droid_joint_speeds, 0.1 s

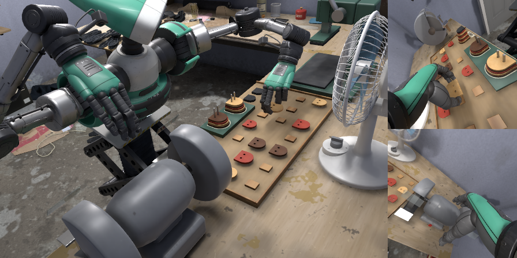R joints 144 78 -77 109 -84 105 -149, 421 -347 290, -1 0 -100, 100 0 -1, 96, tips 15 -12 123, 21 106 124, 4 106 125, -13 107 122, -28 104 102. L joints 118 58 -94 97 128 -74 -54, 509 163 77, 0 -2 -100, 1 100 -2, 45, tips 15 -15 125, 23 -74 125, 6 -75 125, -10 -40 61, -21 -40 55. Torso joints 156. Base. Camera 919 -663 637, -56 61 -57, 78 62 -11

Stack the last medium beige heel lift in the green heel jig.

[0.00, 0.00, 0.00, 0.00, 0.00, 0.00, 0.00, 0.00, 0.000, 0.000, 0.000, 0.000, 0.000, 0.000, 0.000, 0.000, 0.000, 0.000, 0.000, 0.000, 0.000, 0.000, 0.000, 0.15, 0.06, 0.05, 0.66, -0.08, 0.25, 0.60, 0.69, 0.000, 0.000, 0.000, 0.000, 0.000, 0.000, 0.000, 0.000, 0.000, 0.000, 0.000, 0.000, 0.000, 0.000, 0.000, 0.000, 0.000, 0.000, 0.00]
